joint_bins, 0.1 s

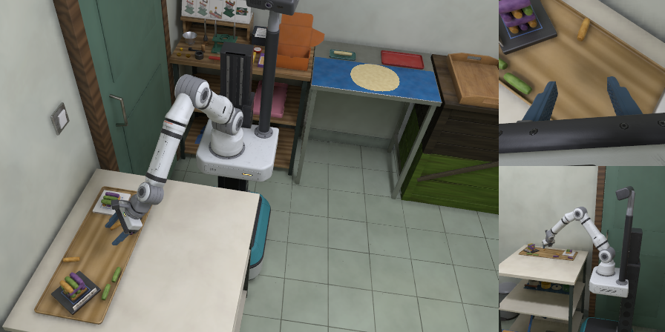R joints 17 35 100 -69 31 -92, 659 -291 928, 32 -60 -74, -77 -61 17, 65. Torso joints 450. Base. Camera 1472 268 2180, -70 -8 -71, -16 99 5

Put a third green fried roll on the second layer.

123 135 117 133 141 137 150 128 128 128 128
